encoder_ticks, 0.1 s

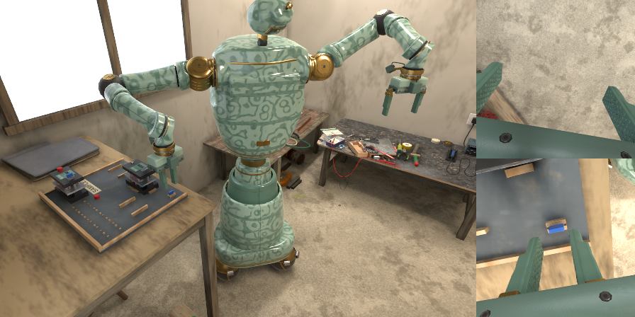R joints 59 86 -65 127 -130 94 153, 356 -389 67, 0 0 -100, -65 76 0, 30. L joints 26 122 -19 120 144 -90 43, 342 456 252, 0 0 -100, 0 100 0, 110. Torso joints 281. Base. Camera 1189 -319 629, -85 17 -50, 20 98 0
2716,3029,1306,3488,567,3115,3784,30,2343,3438,1837,3412,3687,1023,2537,110,281,0,0,2048

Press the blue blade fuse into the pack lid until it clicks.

2716,3031,1306,3489,569,3113,3784,30,2343,3438,1837,3412,3687,1023,2538,110,281,0,0,2048
